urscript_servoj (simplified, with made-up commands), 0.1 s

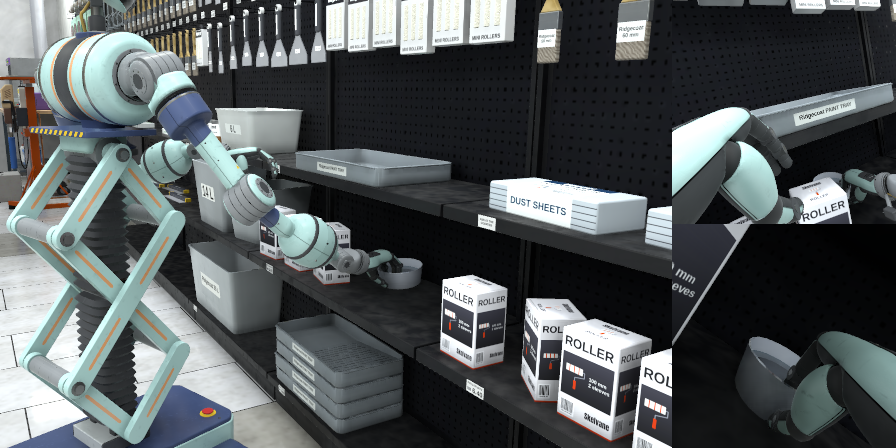R joints 13 37 -26 54 64 13 -15, 598 -485 485, 57 -7 -82, 81 -14 57, 3, tips 15 32 125, 22 48 125, 4 50 125, -12 59 121. L joints 28 16 -58 115 15 -41 44, 451 -152 756, 15 -65 -75, -73 44 -53, 34, tips 15 -22 124, 21 -71 126, 4 -71 125, -12 -72 121. Torso joints 366. Camera -800 -1493 1008, 74 64 -21, 65 -76 0
right: servoj([0.2324, 0.6510, -0.4610, 0.9422, 1.1249, 0.2288, -0.2544])
right: rq_move(248)
right: set_thumb([0.015, 0.032, 0.125])
right: set_index([0.022, 0.048, 0.125])
right: set_middle([0.004, 0.050, 0.125])
right: set_ring([-0.012, 0.059, 0.121])
left: servoj([0.4974, 0.2862, -1.0100, 1.9989, 0.2537, -0.7197, 0.7730])
left: rq_move(165)
left: set_thumb([0.015, -0.022, 0.124])
left: set_index([0.021, -0.071, 0.126])
left: set_middle([0.004, -0.071, 0.125])
left: set_ring([-0.012, -0.072, 0.121])
set_torso([0.366])

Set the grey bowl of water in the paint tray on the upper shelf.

right: servoj([0.1995, 0.6448, -0.3854, 0.9976, 1.1420, 0.1895, -0.3182])
right: rq_move(255)
right: set_thumb([0.016, 0.043, 0.122])
right: set_index([0.021, 0.044, 0.123])
right: set_middle([0.004, 0.048, 0.124])
left: servoj([0.4965, 0.2868, -1.0098, 2.0007, 0.2530, -0.7200, 0.7732])
left: set_thumb([0.015, -0.021, 0.124])
left: set_middle([0.005, -0.071, 0.126])
